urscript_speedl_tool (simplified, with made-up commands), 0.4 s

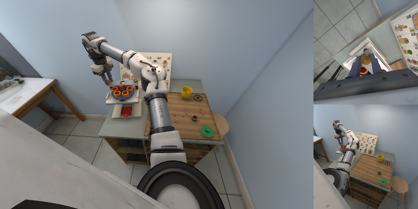R -299 385 545, 0 100 0, 40 0 92, 27. Base. Camera 1399, 0 74 67, 100 0 0

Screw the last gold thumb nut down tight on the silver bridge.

speedl(in_tool([0.000, 0.000, 0.000, 0.00, -0.01, 1.94]), a=5)
rq_move(214)
set_base([0.000, 0.000, 0.000])
